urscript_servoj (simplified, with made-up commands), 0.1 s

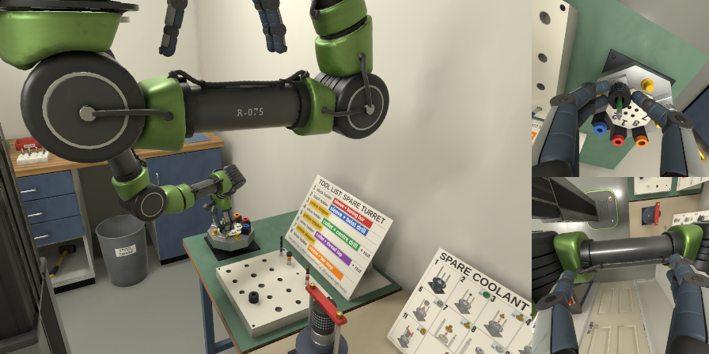R joints 0 79 130 0 111 0, 258 -222 1616, 0 0 -100, 100 0 0, 126, tips 0 -75 146, 12 74 147, -12 74 147. L joints 23 10 79 -39 -86 -92, 467 457 919, 1 -1 -100, -33 94 -1, 30, tips 0 24 145, 12 -22 147, -12 -24 147. Torso joints 812. Base. Camera 85 -691 1639, 41 82 -39, 90 -44 0
right: servoj([0.0083, 1.3827, 2.2604, 0.0061, 1.9425, -0.0039])
right: rq_move(0)
right: set_thumb([0.000, -0.075, 0.146])
right: set_index([0.012, 0.074, 0.147])
right: set_middle([-0.012, 0.074, 0.147])
left: servoj([0.3984, 0.1668, 1.3806, -0.6872, -1.5085, -1.5983])
left: rq_move(194)
left: set_thumb([0.000, 0.024, 0.145])
left: set_index([0.012, -0.022, 0.147])
left: set_middle([-0.012, -0.024, 0.147])
set_torso([0.812])
set_base([0.000, 0.000, 0.0000])

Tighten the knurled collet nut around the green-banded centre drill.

right: servoj([0.0081, 1.3831, 2.2608, 0.0060, 1.9417, -0.0038])
left: servoj([0.4173, 0.2939, 1.2078, -0.6024, -1.8491, -1.0976])
left: rq_move(192)
left: set_thumb([0.000, 0.024, 0.144])
left: set_index([0.012, -0.024, 0.147])
set_base([0.000, 0.000, -0.0002])
